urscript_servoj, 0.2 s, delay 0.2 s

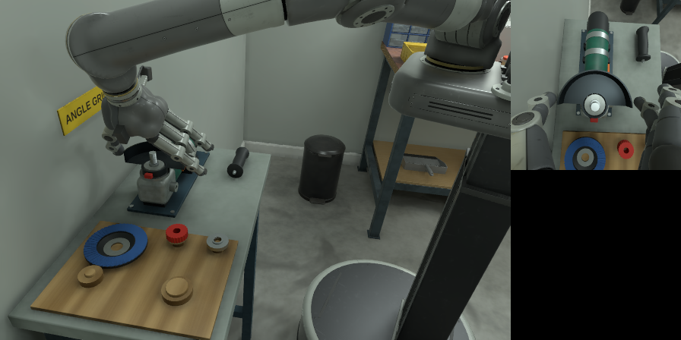R joints -72 77 -54 49 -122 -97 48, 554 472 130, 16 -43 -89, -94 -35 0, 141, tips 0 -84 176, 30 110 168, 0 80 178, -30 109 169. Torso joints 877. Camera 53 947 512, 40 -74 -53, -87 -50 4
servoj([-1.2648, 1.3400, -0.9368, 0.8619, -2.1352, -1.6862, 0.8305])
rq_move(19)
set_thumb([0.000, -0.084, 0.176])
set_index([0.030, 0.110, 0.168])
set_middle([0.000, 0.080, 0.178])
set_ring([-0.030, 0.109, 0.169])
set_torso([0.877])

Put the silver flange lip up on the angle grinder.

servoj([-1.2688, 1.3315, -0.9388, 0.8698, -2.1360, -1.6896, 0.8287])
set_thumb([0.000, -0.083, 0.176])
set_index([0.030, 0.124, 0.158])
set_ring([-0.030, 0.125, 0.157])
